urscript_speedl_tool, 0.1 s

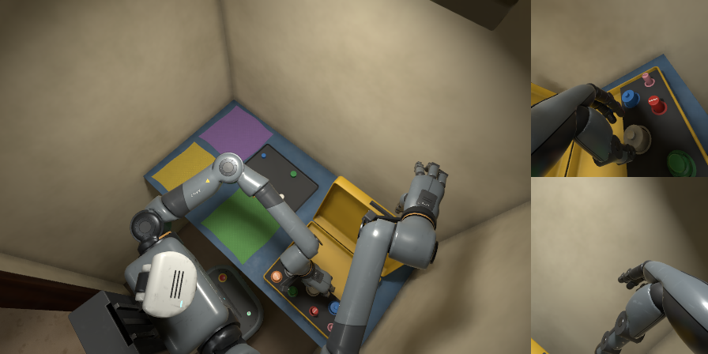R 352 696 294, 24 88 41, 46 -47 75, 96, tips 17 -13 122, 29 106 123, 6 107 125, -18 107 121. L 176 1166 117, 1 100 0, -91 0 42, 48, tips 17 -14 124, 26 -79 125, 6 -78 125, -13 -40 67. Camera 1261, 0 91 42, 100 0 0

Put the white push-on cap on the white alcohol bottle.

speedl(in_tool([0.000, 0.000, 0.000, 0.00, 0.00, 0.00]), a=5) # right
rq_move(0) # right
set_thumb([0.000, 0.000, 0.000]) # right
set_index([0.000, 0.000, 0.000]) # right
set_middle([0.000, 0.000, 0.000]) # right
set_ring([0.000, 0.000, 0.000]) # right
speedl(in_tool([-0.062, 0.082, -0.008, -0.01, 0.01, -0.23]), a=5) # left
rq_move(152) # left
set_thumb([0.000, 0.000, 0.000]) # left
set_index([-0.001, 0.010, 0.000]) # left
set_middle([0.000, 0.000, 0.000]) # left
set_ring([0.000, 0.000, 0.000]) # left
